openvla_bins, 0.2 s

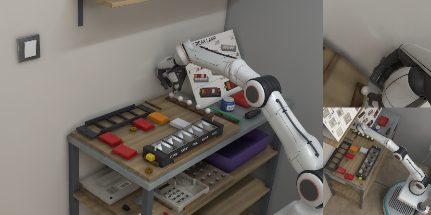R 44 -92 2173, 16 71 69, -61 -48 63, 27, tips 21 42 176, 33 90 178, 9 91 178, -14 57 94, -30 55 85. Camera 969, 7 -89 -45

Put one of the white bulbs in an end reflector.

127 137 132 129 130 129 51 128 128 128 128 128 128 128 128 128 128 128 128 128 128 128
